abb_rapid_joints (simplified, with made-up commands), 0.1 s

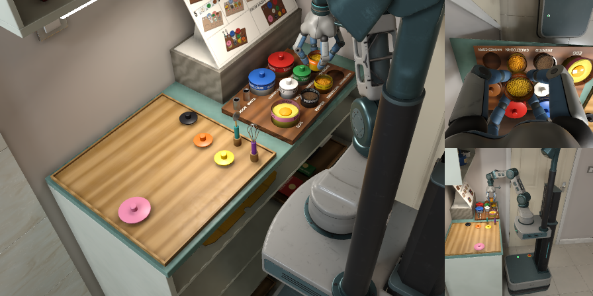R joints 92 -49 25 89 -1 67 -86, 364 -446 949, 0 1 -100, 71 70 1, 49, tips 0 -33 156, 34 0 156, 0 34 157, -34 0 156. Torso joints 557. Base. Camera -188 668 1838, 46 -53 -72, -80 -60 -7
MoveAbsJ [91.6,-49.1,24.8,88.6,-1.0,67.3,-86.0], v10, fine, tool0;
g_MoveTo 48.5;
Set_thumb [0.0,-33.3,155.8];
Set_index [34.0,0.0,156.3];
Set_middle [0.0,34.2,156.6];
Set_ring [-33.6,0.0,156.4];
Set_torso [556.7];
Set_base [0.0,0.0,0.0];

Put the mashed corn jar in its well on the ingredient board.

MoveAbsJ [91.3,-42.9,30.4,81.5,-0.3,68.4,-92.5], v300, fine, tool0;
g_MoveTo 33.8;
Set_thumb [0.0,-9.2,144.7];
Set_index [-5.0,0.0,134.3];
Set_middle [0.0,-5.7,133.7];
Set_ring [4.8,0.0,135.6];
Set_base [-0.1,0.0,0.0];
